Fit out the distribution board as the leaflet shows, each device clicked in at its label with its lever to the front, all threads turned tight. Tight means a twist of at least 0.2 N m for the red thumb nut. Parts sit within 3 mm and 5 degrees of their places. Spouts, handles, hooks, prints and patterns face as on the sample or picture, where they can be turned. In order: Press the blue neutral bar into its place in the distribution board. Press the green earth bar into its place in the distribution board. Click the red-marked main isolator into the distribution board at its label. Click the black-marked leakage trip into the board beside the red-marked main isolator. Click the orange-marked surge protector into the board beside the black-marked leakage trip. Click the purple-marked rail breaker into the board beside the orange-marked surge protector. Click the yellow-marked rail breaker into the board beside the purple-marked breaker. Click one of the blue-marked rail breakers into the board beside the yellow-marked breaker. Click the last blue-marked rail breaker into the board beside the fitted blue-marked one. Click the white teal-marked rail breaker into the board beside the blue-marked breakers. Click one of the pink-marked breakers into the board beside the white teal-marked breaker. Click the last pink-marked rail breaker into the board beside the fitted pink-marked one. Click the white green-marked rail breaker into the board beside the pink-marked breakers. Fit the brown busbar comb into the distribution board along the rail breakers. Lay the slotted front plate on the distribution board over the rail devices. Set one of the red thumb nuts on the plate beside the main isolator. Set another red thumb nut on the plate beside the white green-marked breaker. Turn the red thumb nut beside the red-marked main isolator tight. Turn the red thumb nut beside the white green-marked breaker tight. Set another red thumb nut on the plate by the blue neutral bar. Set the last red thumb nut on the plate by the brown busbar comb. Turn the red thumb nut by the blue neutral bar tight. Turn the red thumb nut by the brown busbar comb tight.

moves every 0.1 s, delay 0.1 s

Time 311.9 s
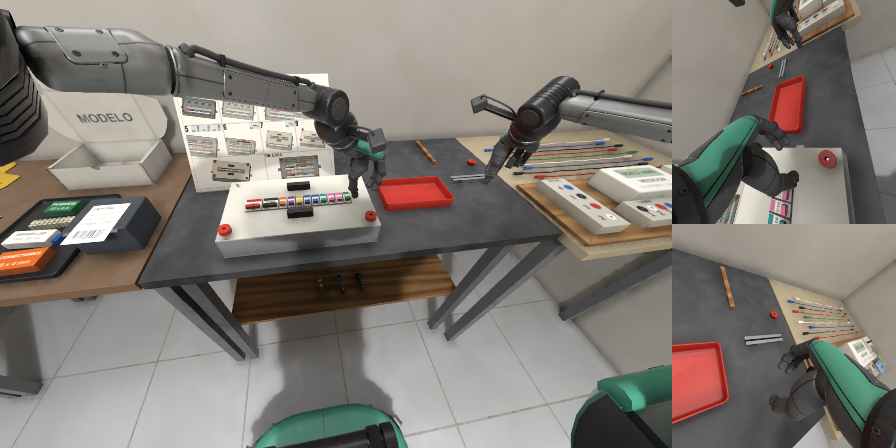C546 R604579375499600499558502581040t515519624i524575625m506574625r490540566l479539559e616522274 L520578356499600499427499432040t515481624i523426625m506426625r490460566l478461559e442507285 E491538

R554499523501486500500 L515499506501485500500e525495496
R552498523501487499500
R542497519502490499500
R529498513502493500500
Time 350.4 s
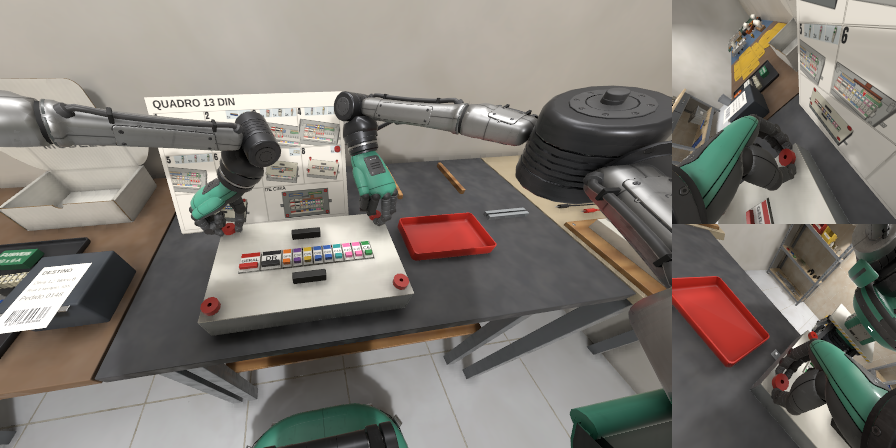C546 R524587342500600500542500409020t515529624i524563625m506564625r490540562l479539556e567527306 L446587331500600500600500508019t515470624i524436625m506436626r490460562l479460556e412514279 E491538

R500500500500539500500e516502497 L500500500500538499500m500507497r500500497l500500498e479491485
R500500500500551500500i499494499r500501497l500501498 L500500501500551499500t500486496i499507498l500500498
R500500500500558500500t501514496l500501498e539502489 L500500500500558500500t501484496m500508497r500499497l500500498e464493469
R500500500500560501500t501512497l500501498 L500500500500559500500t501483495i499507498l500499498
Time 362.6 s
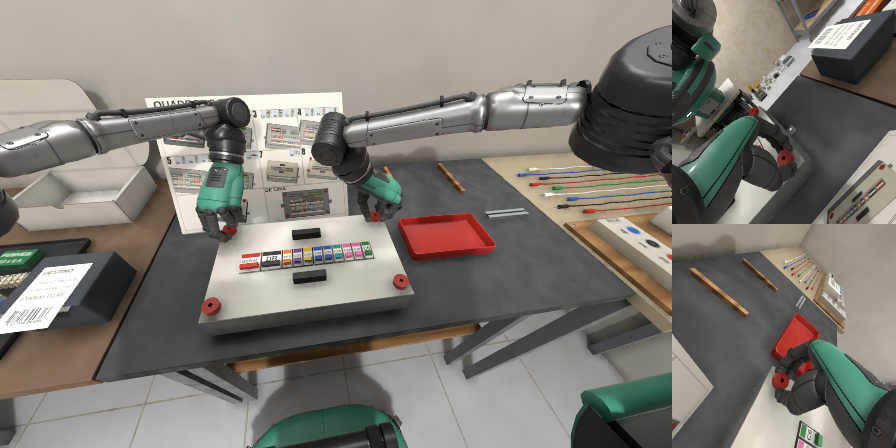C546 R524588342500600500596500528018t511531624i525564625m506564624r490543556l478542551e575515302 L445587331500600500513500599016t518468623i524439624m507436625r490457556l478458551e416528283 E491538

R501498501500454500500t499499500i501501500m500502500
R501498500500450500500t499499499i500502500m500502500
R501499499500457500500t499499499i500503500m500502500e535496483
R501501499500470500500t504501500i498495500r501497510l501497509
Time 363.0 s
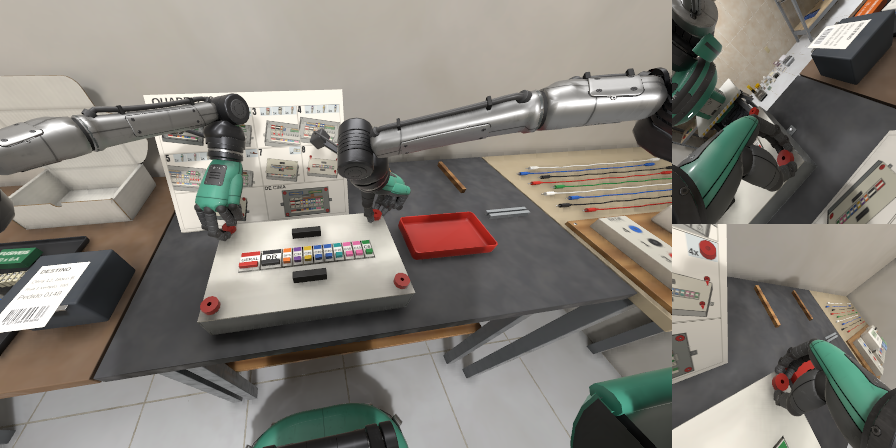C547 R524586342500600500560500580023t511528624i526566625m506566625r490543556l478542551e588511295 L445587331500600500513500599016t518468623i524439624m507435625r490457556l478458551e416527283 E491538

R501500500500486501500t504500501i498495500m501501501 Li498510497
Rt504499501i498495500m501501501r500498508
Rt502504499i499498499m500499500
Rt502517496i499494498m500493498r500501498l500500498
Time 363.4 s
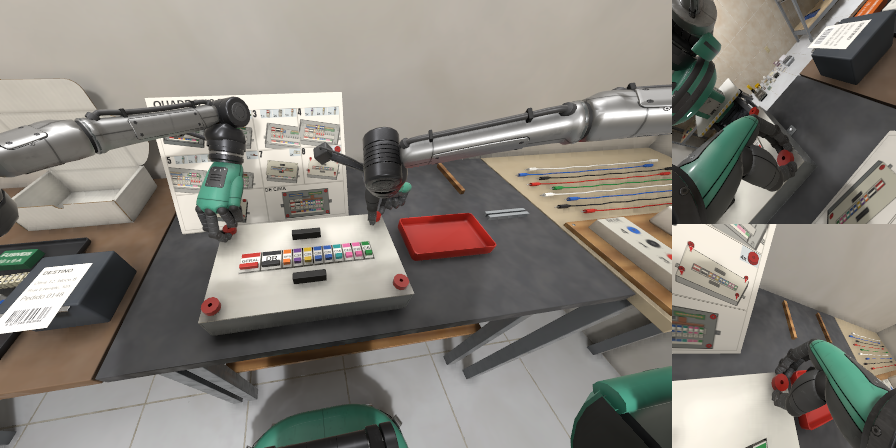C546 R524587342500600500544500590024t514526625i524563626m506568625r490540566l479539560e591512294 L445587331500600500513500599016t518468623i523439625m507435625r490457556l478458551e416528283 E491538

Rt502527491i498489496m499488495r500500497
Rt502526491i498488496l501500497
Rt502526490i498487495r500500497l501501497
R501500500501502500500t503528489i498485495m500490496r500500497
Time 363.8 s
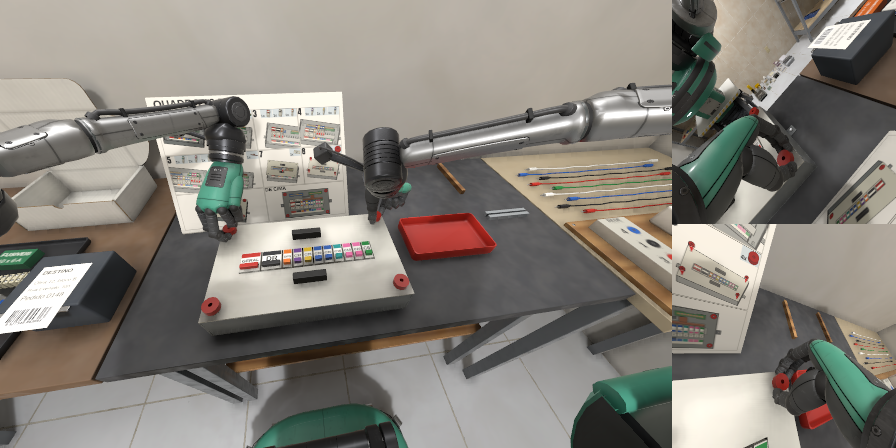C546 R524587342500600500544500590018t514530624i524563625m506564624r490540563l479539557e591512294 L445587331500600500513500599016t518469623i523439625m507435625r490457556l478458551e416528283 E491538

R501499500501507500500t504530487i497484494m500489495l501500498
R501499500500511500500t504530487i497485494r500500497l500500498
R501500500500512500500m500488495l500500498
R502500500500515500500
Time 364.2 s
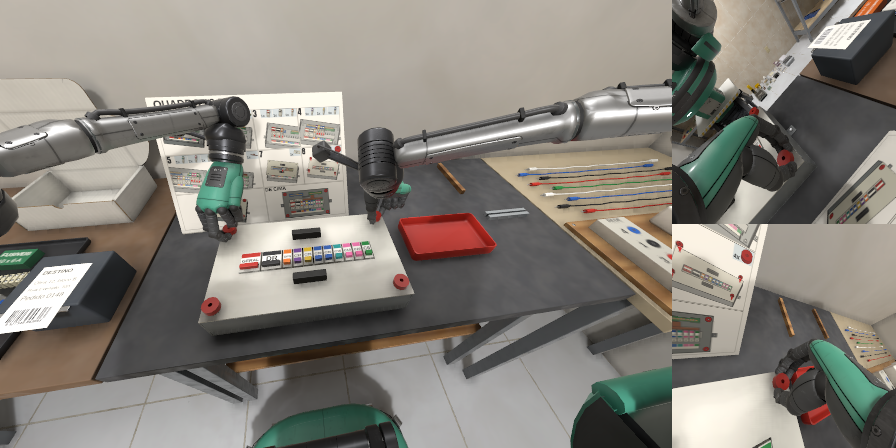C546 R524587342500600501551500586018t512531624i524562625m506564624r490540560l479540554e589512295 L445587331500600500513500599016t518468623i523439625m507435625r490457556l478458551e416528283 E491538

R502499500500520500500r500501498l500501498
R502500499500524499500e479499509
R502500499500524499500
R502499498499522500500t511529488i497487495m499486494r499501499l500501499
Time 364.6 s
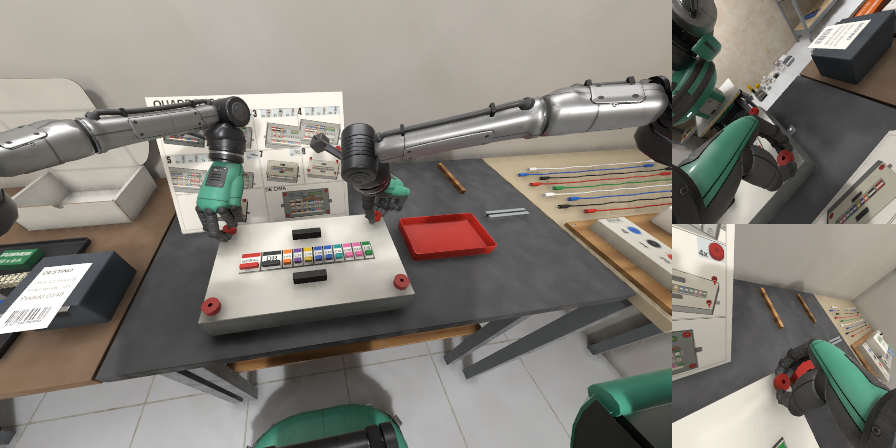C546 R524587342500600501575499566017t507531623i524561624m507566625r490541557l479541552e581512299 L445587331500600500513500599016t518468623i523439625m507435625r490457556l478458551e416528283 E491538

R502500498499519500500
R502500498500515500500
Rt514529488m498484493r500502499
hold
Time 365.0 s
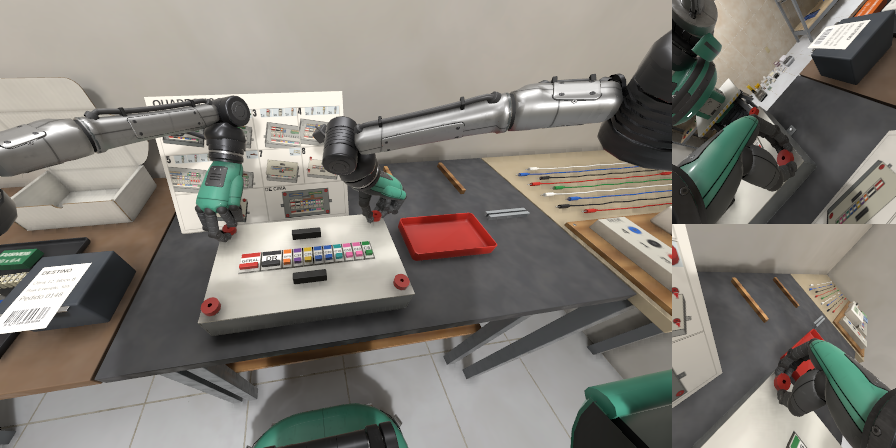C546 R524587342500600501588499547017t507531623i524561624m507566625r490542557l478542551e577513301 L445587331500600500513500599016t518468623i523439625m507435625r490457556l478458551e416528283 E491538

hold
R502500497499507500500
R502500497499513500500
R502500498500514500500 Li499509496
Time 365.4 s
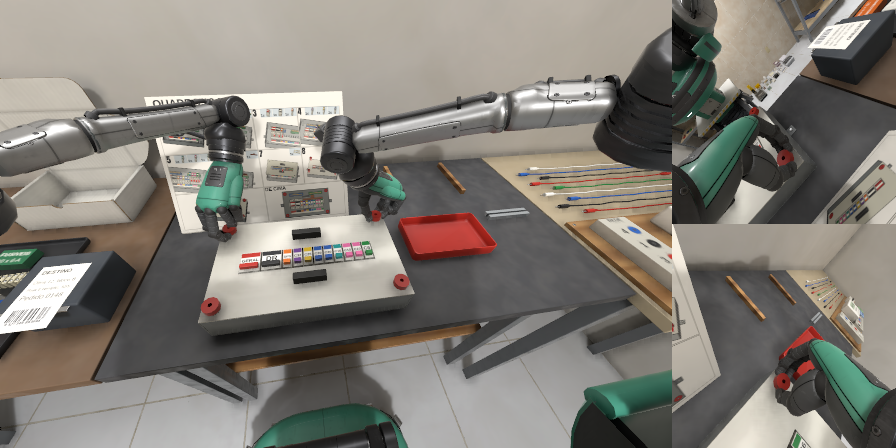C546 R524587342500600501590500543017t510531623i525562625m506565624r490543556l478542551e577514301 L445587331500600500513500599016t518468623i523439625m507435625r490457556l478458551e416528283 E491538

R502500498500512500500
R501500498500510500500e493500502
R501500498500509500500t513529488i497485495m499486494
R502500497499507500500
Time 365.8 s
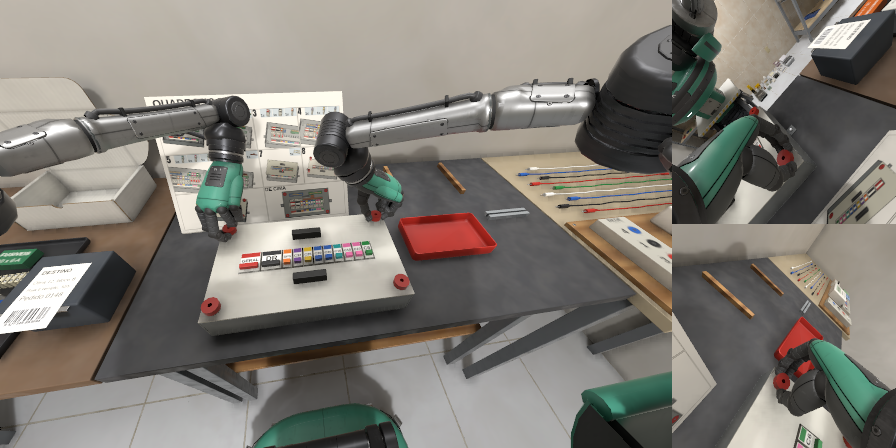C546 R524587342500600501597499526016t508532623i525562625m506565624r490543556l478542551e573515302 L445587331500600500513500599016t518468623i524438624m507435625r490457556l478458551e416528283 E491538

R501500497499504500500
R501500498t515529488m500486494
hold
R501500498500501500500
Lt489471487i499508498
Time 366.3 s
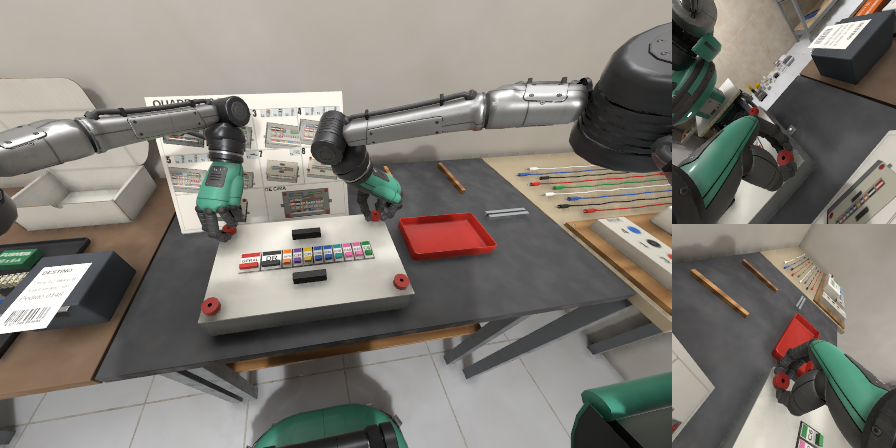C546 R524587342501600501598499521016t510532623i526561625m505565624r490543556l478542551e573515303 L445587331500600500513500599016t518468623i524439624m507435625r490457556l478458551e416528283 E491538

hold
Rt511522492i496488496m500490496 Lt494479492i499506498m499511496
Rt504508498i498496499m500496499 L502499498t496493498i500502499m500504499
R501499499t500499500i500501500m500501500 Lt500501500i500499500m500499500
Rt500499500i500501500m500501500 Lt499501500i500499500
Rt501499500i500502500m500502500 Lt498501500i499498500m500498500
Rt501498500i500502500m500502500 Lt498502500i500498500m500497500
